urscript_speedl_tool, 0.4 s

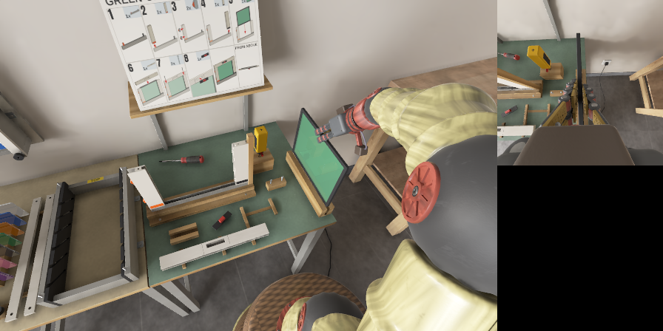R 244 566 575, -19 83 53, 94 0 33, 9. Base. Head -19 52. Camera 861, 0 79 62, 100 0 0

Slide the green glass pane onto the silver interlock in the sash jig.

speedl(in_tool([0.035, -0.074, -0.125, 0.27, -0.16, -0.32]), a=5)
rq_move(255)
set_base([0.000, 0.000, 0.000])
set_head([0.00, 0.00])
